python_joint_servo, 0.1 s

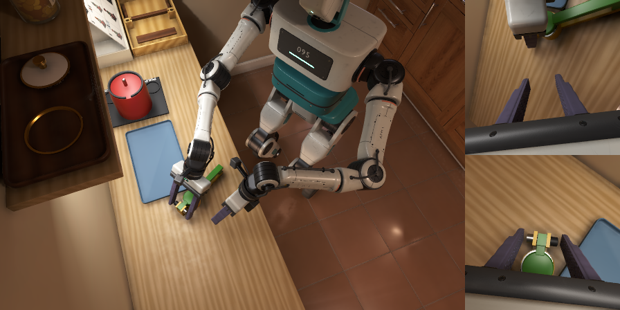R joints 71 -4 -62 41 -142 69 38, 715 -15 815, 50 4 -87, 7 -100 -1, 71. L joints 72 29 -61 78 65 -77 133, 651 123 892, 41 -26 -88, -91 -7 -40, 50. Torso joints 298. Base. Camera 857 370 1875, -34 -33 -88, -69 72 0
right.servo_j([1.241, -0.069, -1.084, 0.721, -2.479, 1.209, 0.672])
right.gripper.move(0.071)
left.servo_j([1.258, 0.500, -1.070, 1.365, 1.134, -1.343, 2.326])
left.gripper.move(0.050)
torso.move(0.298)
base.move(0.000, 0.000, 0.000)

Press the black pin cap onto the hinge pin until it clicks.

right.servo_j([1.239, -0.048, -1.084, 0.776, -2.480, 1.240, 0.690])
